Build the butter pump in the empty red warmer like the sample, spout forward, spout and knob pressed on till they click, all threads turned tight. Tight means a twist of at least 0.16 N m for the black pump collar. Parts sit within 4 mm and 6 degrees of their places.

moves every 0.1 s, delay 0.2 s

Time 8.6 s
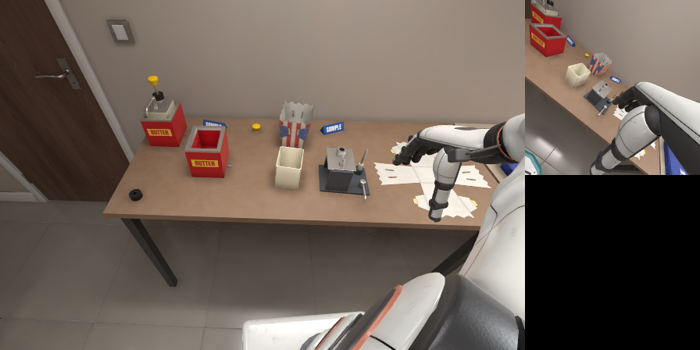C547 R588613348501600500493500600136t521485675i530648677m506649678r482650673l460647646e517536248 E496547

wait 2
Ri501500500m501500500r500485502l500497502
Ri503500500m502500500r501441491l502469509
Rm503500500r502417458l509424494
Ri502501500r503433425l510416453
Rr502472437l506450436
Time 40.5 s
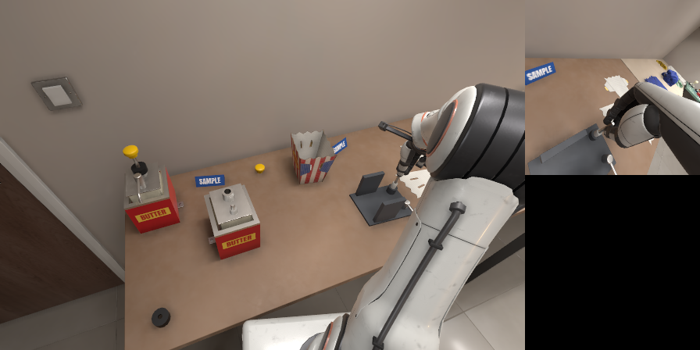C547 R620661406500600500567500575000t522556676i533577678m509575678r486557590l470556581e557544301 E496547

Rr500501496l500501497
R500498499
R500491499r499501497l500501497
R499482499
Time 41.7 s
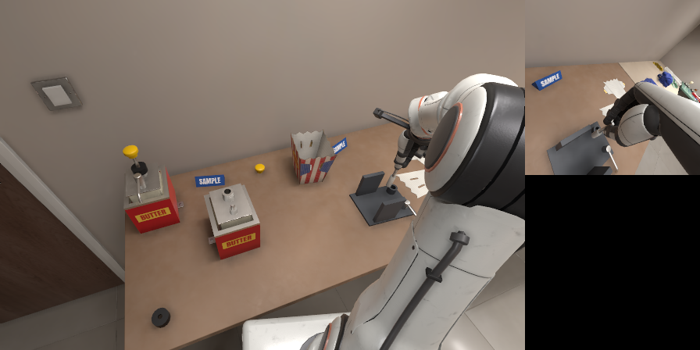C547 R608646400500600501567499574000t521556677i533577678m509574678r486560582l470558574e547537288 E496547

R443482485499497501500
R442481486499497501500
R442481488499497501500
R442481489499497502500
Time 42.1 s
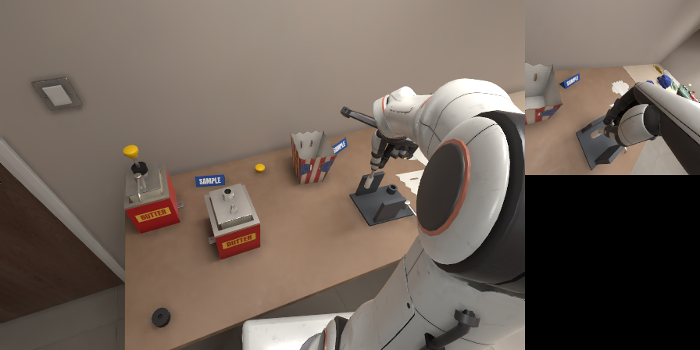C547 R587640393501600501566498575000t521556677i533577678m509574678r486560582l470558574e538533272 E496547

R443481489499496502500
R442482488499496502500
R443482488499496501500
R443483487499495501500
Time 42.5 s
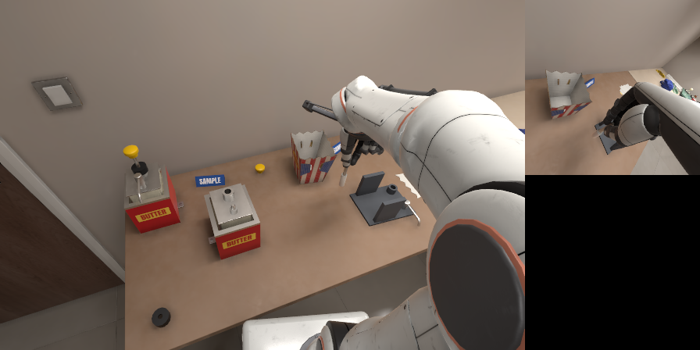C547 R559630387501600502562498578000t521556677i533577678m509574678r486560582l470558574e535533259 E496547

R442483486499495502500
R443484485498495502500
R443484484498495502500
R443484484499495502500
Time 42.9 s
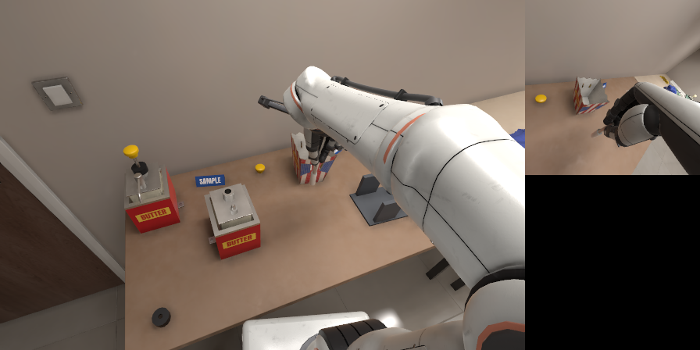C547 R537624383502600502558497581000t521556677i533577678m509574678r486560582l470558574e538534252 E496547

R442484484499495502500
R443484484499495501500
R444484485499495501500
R445484485499495502500
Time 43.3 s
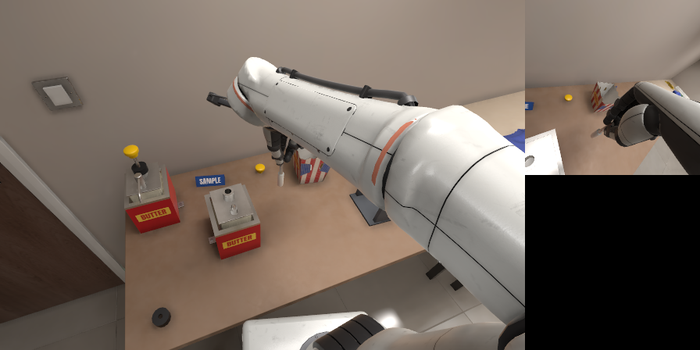C547 R508616375501600502552498586000t521556677i533577678m509574678r486560582l470558574e542534252 E496547

R452487487499496502500
R461490490499497501500
R470495493499497501500
R480499495
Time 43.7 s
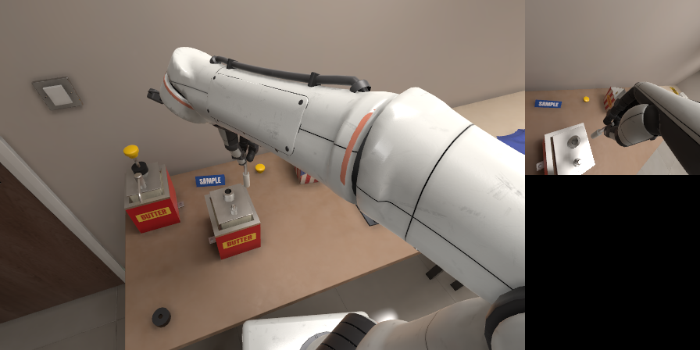C547 R485609368501600503546497589000t521556677i533577678m509574678r486560582l470558574e541533257 E496547

R490504497
R496506499
R500504500
R501501500
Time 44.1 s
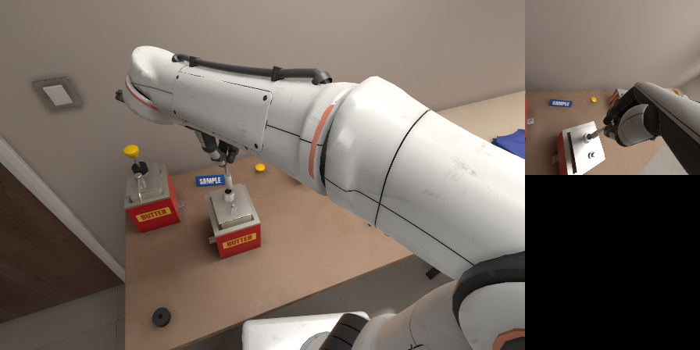C547 R476608366501600502544498590000t521556677i533577678m509574678r486560582l470558574e539533261 E496547

hold
hold
hold
hold
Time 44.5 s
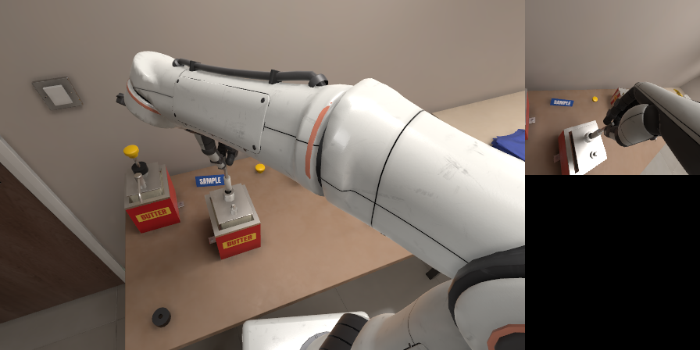C547 R475610366500600502544498590000t521556677i533577678m509574678r486560582l470558574e538533261 E496547

R502499500
hold
R502500500
hold
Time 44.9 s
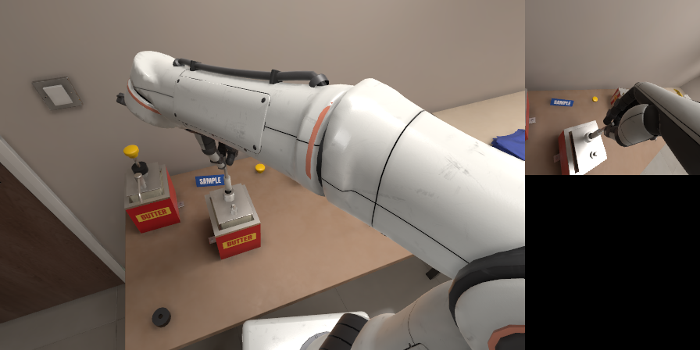C547 R475610366500600502544499590000t521556677i533577678m509574678r486560582l470558574e538533261 E496547

hold
hold
hold
hold
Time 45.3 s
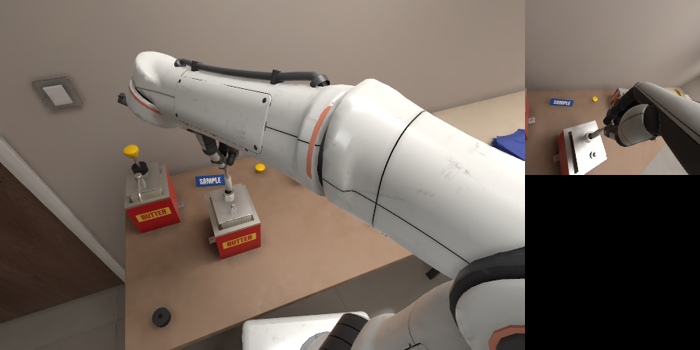C547 R475610366500600502544499590000t521556677i533577678m509574678r486560582l470558574e538533261 E496547

hold
R500502500
R498506500
R498508500
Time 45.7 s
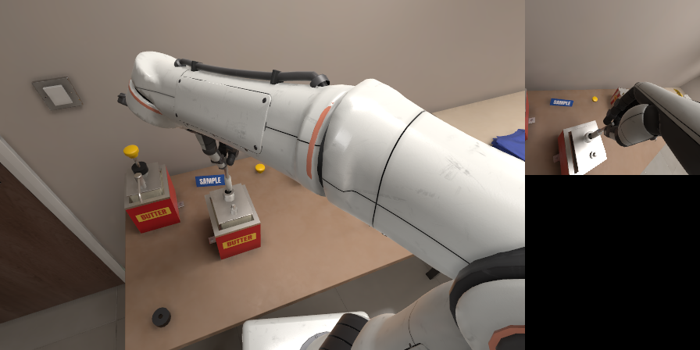C547 R475610366500600502544499590000t521556677i533577678m509574678r486560582l470558574e538533261 E496547

R500508500
R501510500
R502513499
R502518498501500500500
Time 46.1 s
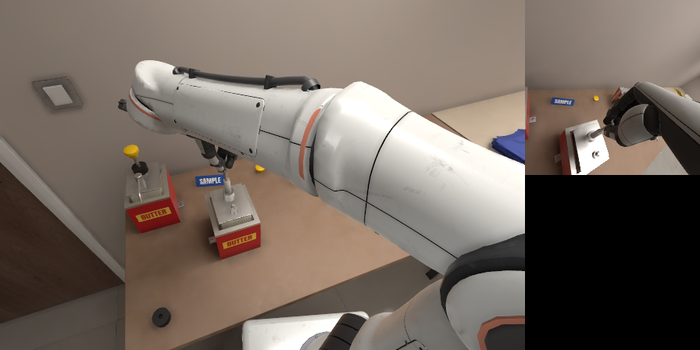C547 R474613366500600502544499590000t521556677i533577678m509574678r486560582l470558574e538533262 E496547

R501519499
R501520499
R501518500
R501513500
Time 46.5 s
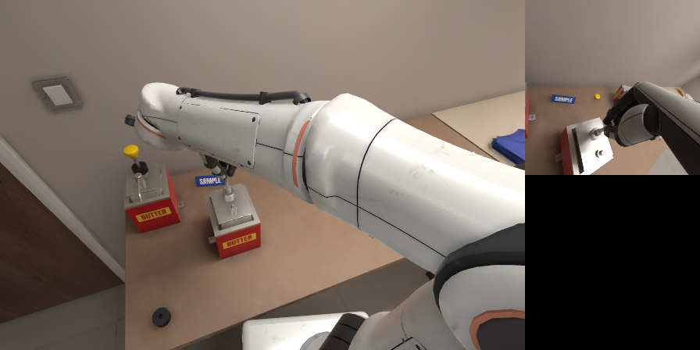C547 R474621366500600502544498590000t521556677i533577678m509574678r486560582l470558574e537533263 E496547

R501507500
R502503499
hold
R501499500
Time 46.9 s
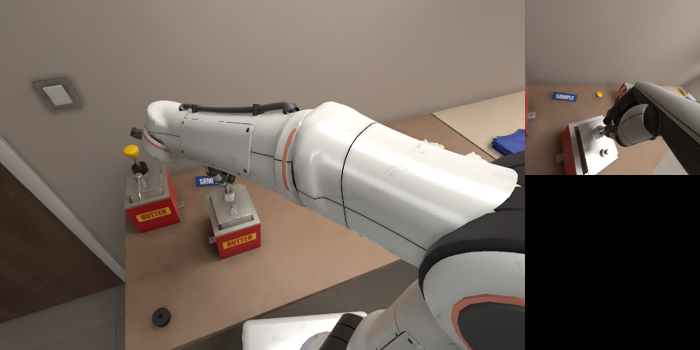C547 R474628366500600502544498590000t521556677i533577678m509574678r486560582l470558574e535533264 E496547

hold
Rt501505498i500497499r499501500
Rt500502498i500500499m500501499r499500502l501499502
Rt500496500i500504500m500506500r500496505l501497504
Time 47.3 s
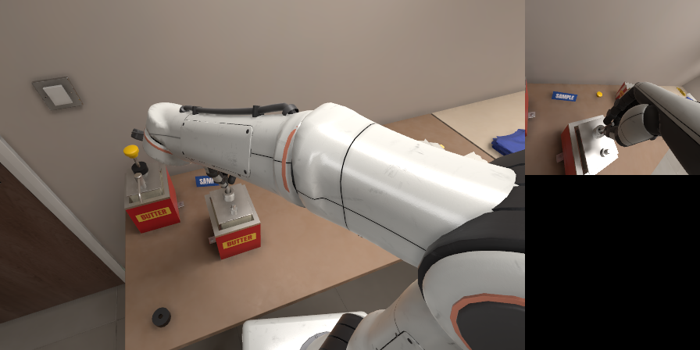C547 R474628366500600502544498590000t521556677i533577678m509574678r486560582l470558574e535533264 E496547

Rt500493500i500507500m500510500r500498509l501498508
R501498499t500492501i500506500m500509501r500500506l500500505
R501491499t500495500r500500506l500500505
R501483498m500501500r500500503
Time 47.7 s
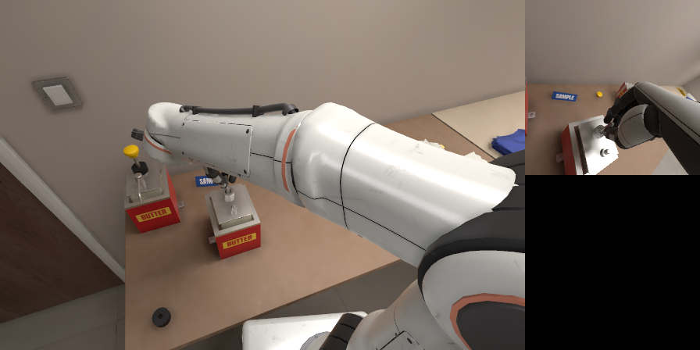C547 R474628366500600502544498590007t521553676i534581678m509580678r486557587l470556579e535533264 E496547

R498480492r500500503
R493484483500499500500t500498500i500503500m500502500r500500501l501500501
R486497471t500492500i500508500m500508500
R481513461499498500500t500487500i500513500m500513500
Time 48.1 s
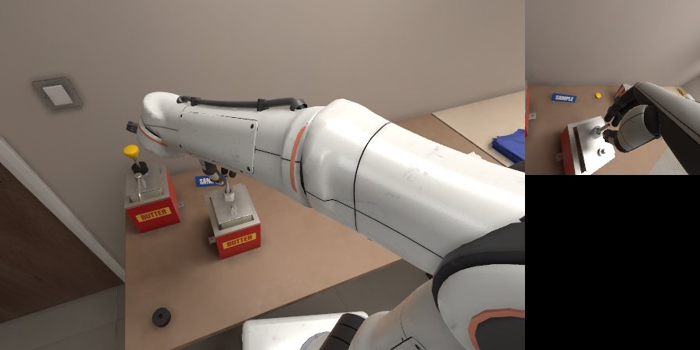C547 R474622364500600503544498590015t521548676i534585678m509585678r486557593l470556584e537533262 E496547

R476526456499497500500t500484500i500515500m500516500
R474535457499497500500
R474540459498496500500
R474542460498495500500
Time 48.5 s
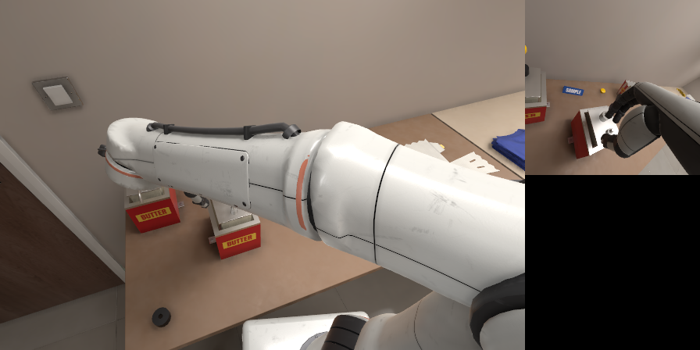C547 R467624352500600503542497591036t521538676i534596678m509596678r486557594l470556584e540533261 E496547

R474543460498495501500
R474541460498495501500
R474541459498495501500
R473540459498495501500
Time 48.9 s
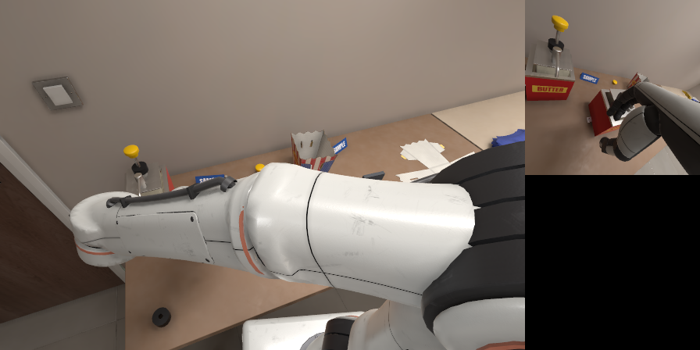C547 R453644332501600503535497593053t521530676i534603678m509604678r486557594l470556584e532533265 E496547

R475539459498496501500
R476538459498496501500
R479535463498496501500
R483530470498496501500
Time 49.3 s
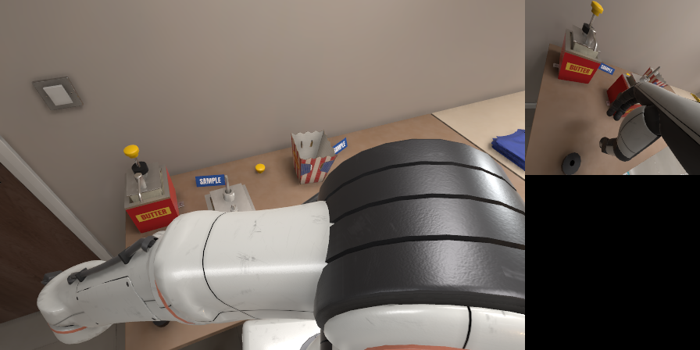C547 R441661314501600502529498596053t521529676i534603678m509604678r486557594l470556584e517535267 E496547

R490523480
R494519487
R498514494499499501500
R500510499
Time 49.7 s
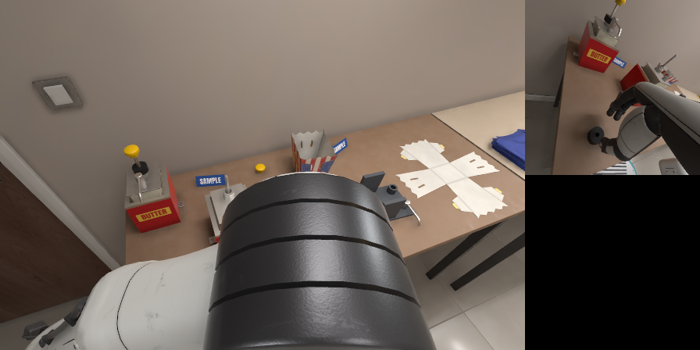C547 R434673301501600502525498597053t521529676i534603678m509604678r486557594l470556584e504539265 E496547

R501505500
hold
hold
R500506500499500500500m500499500
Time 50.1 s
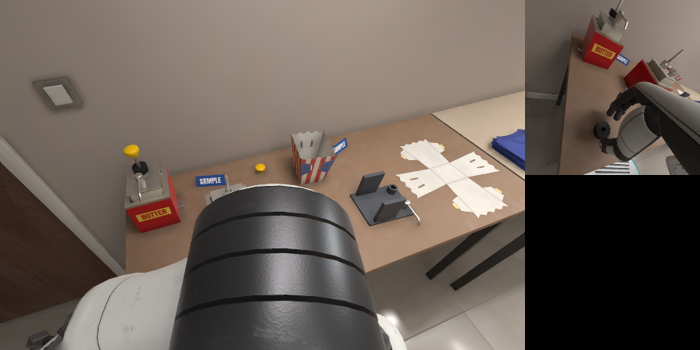C547 R433679299500600501524499597053t521529676i534603678m509604678r486557594l470556584e501540264 E496547

R499513501
R499517501
R500516500t500503500i500497500m500497500
R501513500t500505500i500495500m500495500
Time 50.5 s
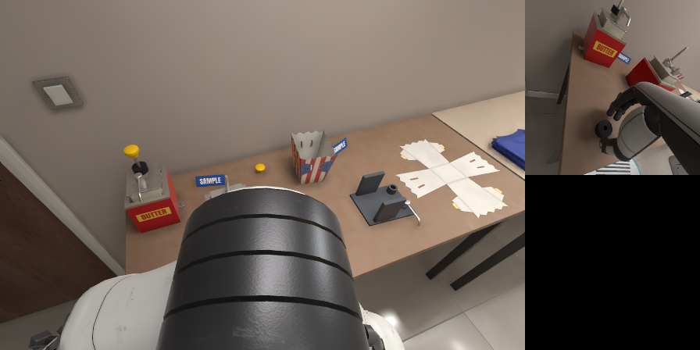C547 R432682299500600500524500597053t521529676i534603678m509603678r486557594l470556584e498541264 E496547

R501508500i500495500m500495500
Rt500503500i500495500m500495500
Rt501504500i500495500m500495500
Ri500494500m500495500
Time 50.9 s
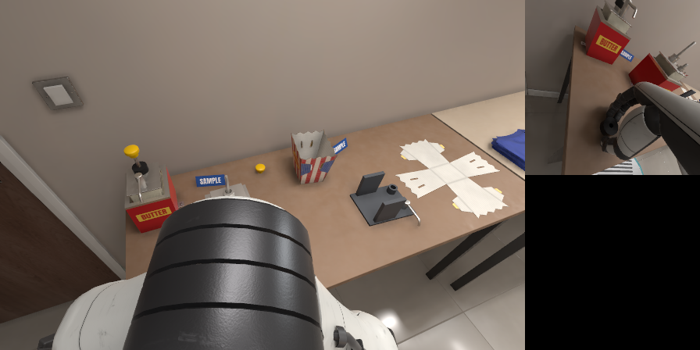C547 R432688299500600500524500597046t521532676i534600678m509599678r486557594l470556584e494543264 E496547

Rt501505500i500494500m500495500
Rt501505500i500494500m500495500
R501504500t501500500i500493500m500500499
Ri499493500
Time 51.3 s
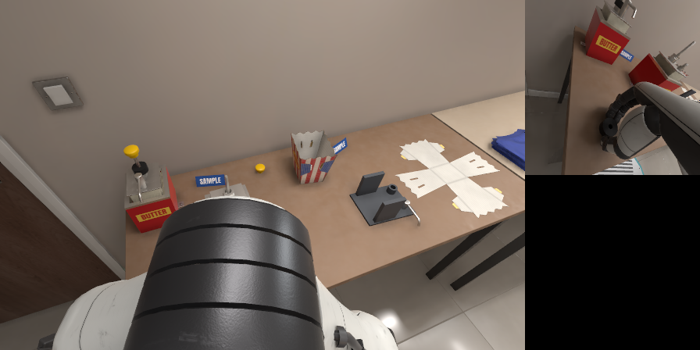C547 R432688299500600500524500597040t521533677i534596679m509593678r486557594l470556584e494543264 E496547

Rt501503499i499497499m500498499
Rt501509498i499496498m500495499r500500499l500500499
Rt502514498i499494498m500494499r500500496l500500496
R502503501t502516497i499492498m499493498r500500496l501500496
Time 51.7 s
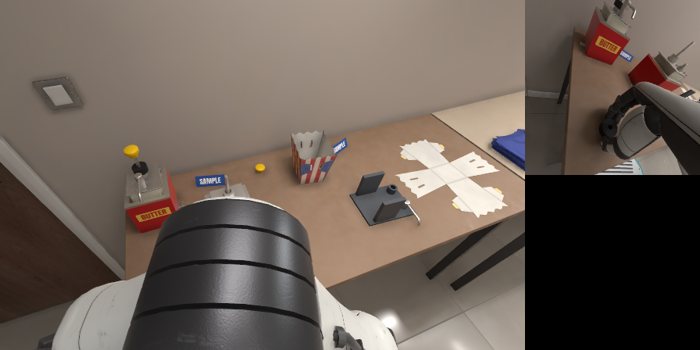C547 R432687299500600501524499597038t521532677i534592679m509592677r486557594l470556584e494543264 E496547

R503496501r500500496l501501496
R503488503r500500496l501501496
R505479509500499500500r500500496
R509474516499498500500r500501496l500501497
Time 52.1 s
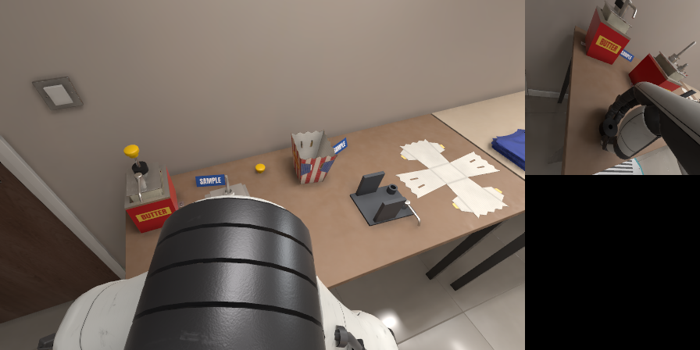C547 R432687299500600500524500597035t521534676i534591678m509591678r486557589l470556580e495543264 E496547

R513469524499497500500r500501496l500501497
R516466530500497500500
R519463533500497500500r499501496l500501497
R521461535501497500500
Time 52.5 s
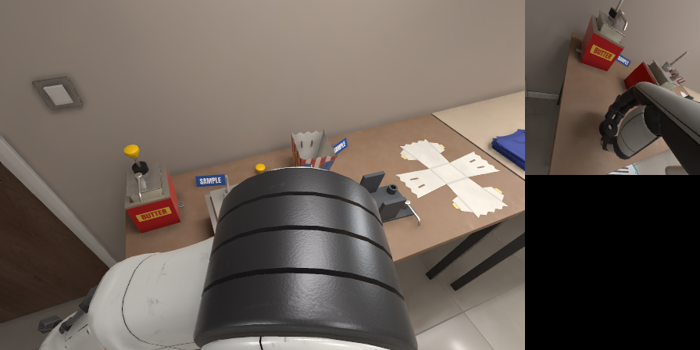C547 R435678304500600499522501598035t521534676i534591678m508591678r486558585l470557576e506538266 E496547

R522460536501497500500
R522459536501496499500t501515497m500493498r500502499l500501499
R522459536500496499500
R521459537500497500500
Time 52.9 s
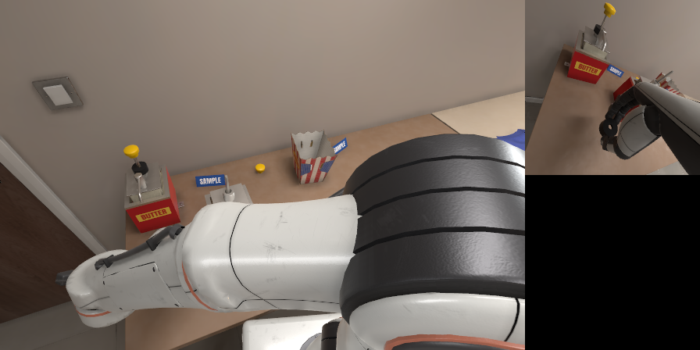C547 R444659321499600498516502599035t521534676i534591678m508591678r486558580l469559573e525534267 E496547

R521460537501498500500r499502499
R522460537501498499500
R523461538501497499500
R523462538501497499500
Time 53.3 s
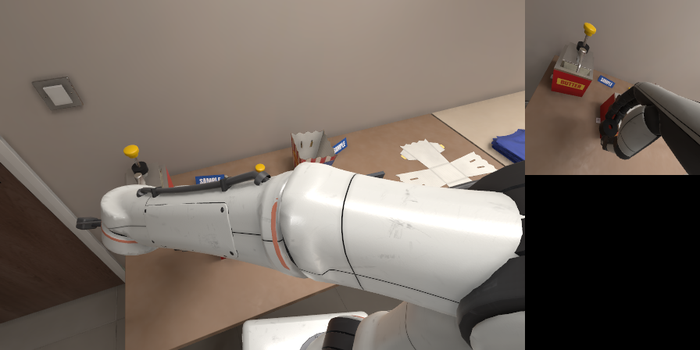C547 R453642337499600497511503599035t521534676i534591678m509591678r486560580l469560572e539533262 E496547

R524463538501498500500
R526467537501498500500
R524475531501498499500
R521482525
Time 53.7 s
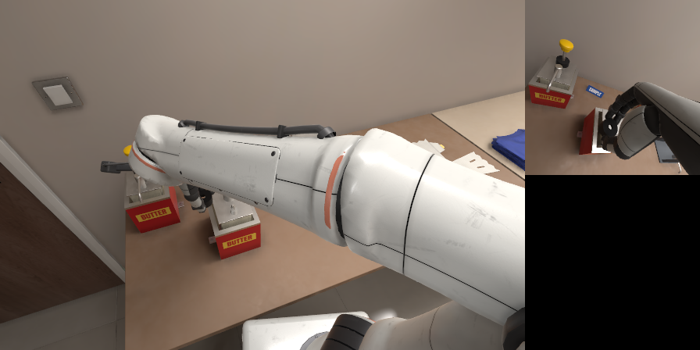C547 R462627351500600497507503600035t520534676i534591678m509591678r485561579l469560572e543533257 E496547

R517490519501499500500
R512497513
R507503507
R503506502
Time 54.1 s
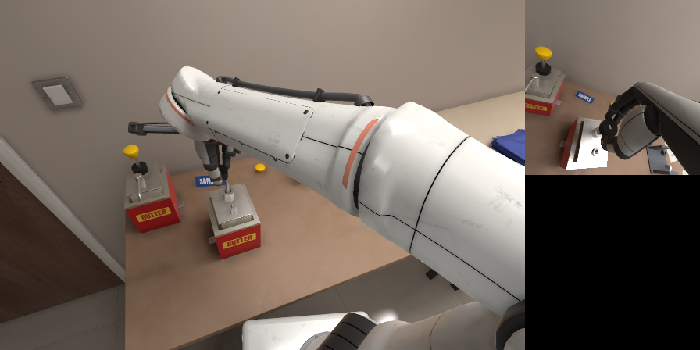C547 R473617365500600497504503600035t520534676i534591678m509591678r485561579l469560572e542534256 E496547

R501505500
hold
hold
hold
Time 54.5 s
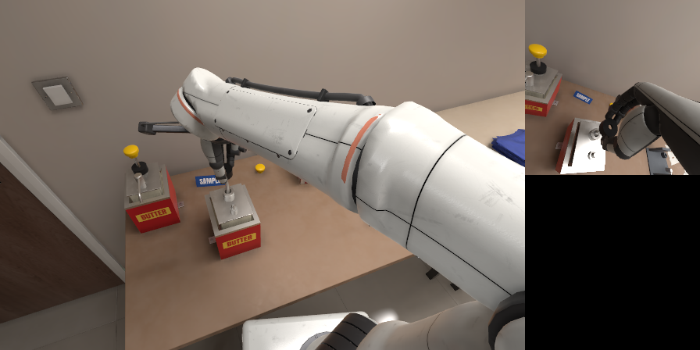C547 R474619367500600498503502600035t520534676i534591678m509591678r485561579l469560572e542533256 E496547

R502501500501500499500
R502504501502500498500
R502510501502500498500
R501515500
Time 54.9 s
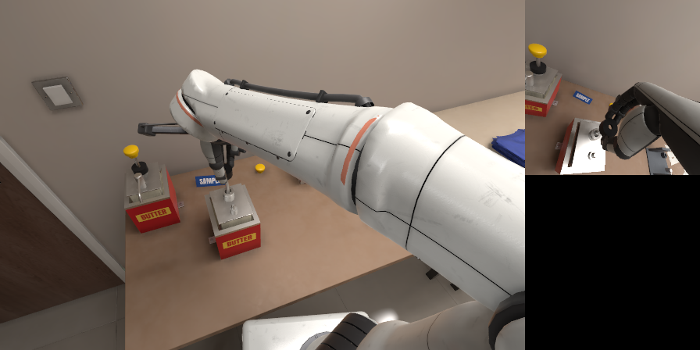C547 R474619367501600498503502600035t520534676i534591678m509591678r485561579l469560572e542533256 E496547

R501520500
R501522500m500492496
R501524500
R501523500
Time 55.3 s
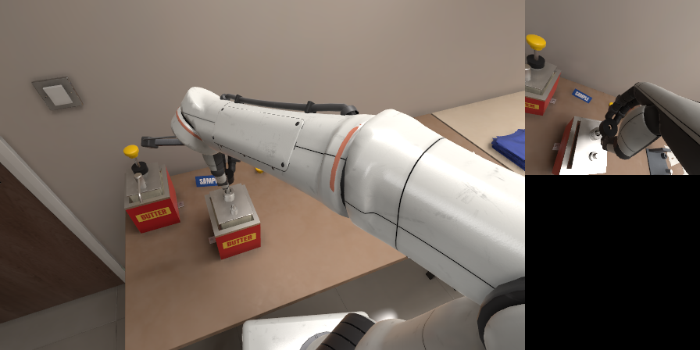C547 R475625368503600500503500600035t520534676i534591678m509591678r485561579l469560572e541533258 E496547

R502521499
R501516499
R501508499
hold
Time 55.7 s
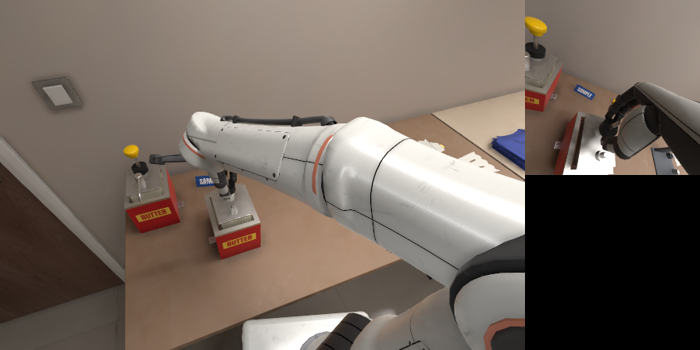C547 R475636368503600500503500600035t520534676i534591678m509590677r485561579l469560572e538533260 E496547

hold
R501501500
R500499500
hold
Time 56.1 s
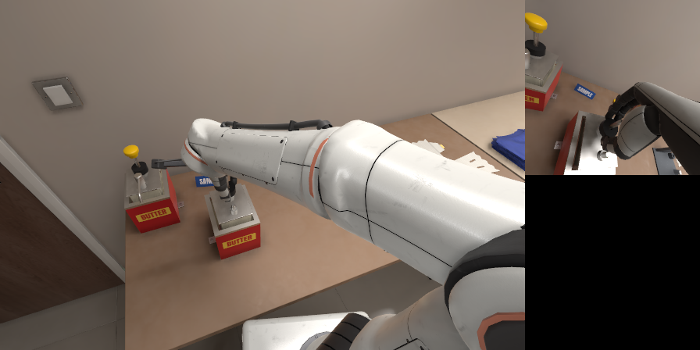C547 R475637368502600500503499600035t520534676i534590678m509590676r485561579l469560572e538533261 E496547

R500500500
R500501500
R500503500
R501503500
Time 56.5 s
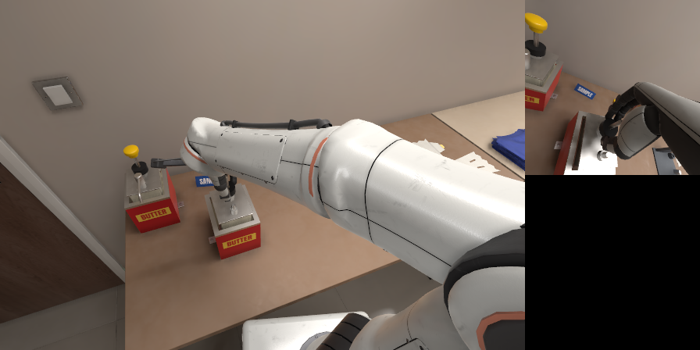C547 R475637368503600500503500600035t520534676i534590678m509590677r485561579l469560572e538533261 E496547

R501502499
R501501499
hold
hold
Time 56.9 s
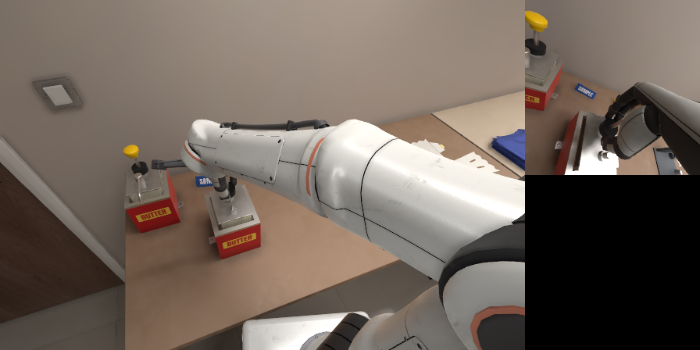C547 R474638368503600500503500600035t520534676i534591678m509590677r485561579l469560572e538533261 E496547

R501501500500512499500
R502501500500525499500t501514497i499494498m500493498
R502500500500538500500
R502500499500546500500
R501500499500550499500
